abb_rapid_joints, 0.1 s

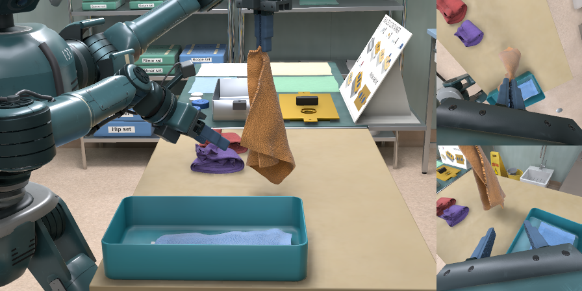R joints 93 13 -90 117 -127 52 -131, 373 164 187, 34 71 -62, 92 -39 7, 61. L joints 141 60 -111 96 117 -112 109, 394 339 340, 0 0 -100, 95 -30 0, 4. Torso joints 366. Base. Camera 1017 -852 576, -50 81 -32, 85 52 -3
T_ROB_R: MoveAbsJ [93.4,12.9,-90.2,117.2,-126.7,52.3,-130.5], vmax, fine, tool0;
T_ROB_R: g_MoveTo 60.7;
T_ROB_L: MoveAbsJ [141.2,60.2,-110.6,96.2,117.3,-111.7,109.1], vmax, fine, tool0;
T_ROB_L: g_MoveTo 3.9;
Set_torso [366.0];
Set_base [0.0,0.0,0.0];

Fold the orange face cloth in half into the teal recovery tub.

T_ROB_R: MoveAbsJ [92.7,10.3,-90.2,116.0,-130.1,53.8,-127.7], vmax, fine, tool0;
T_ROB_L: MoveAbsJ [141.6,60.7,-110.9,96.6,117.3,-111.9,114.1], vmax, fine, tool0;
T_ROB_L: g_MoveTo 5.8;
Set_base [-0.1,0.2,0.0];
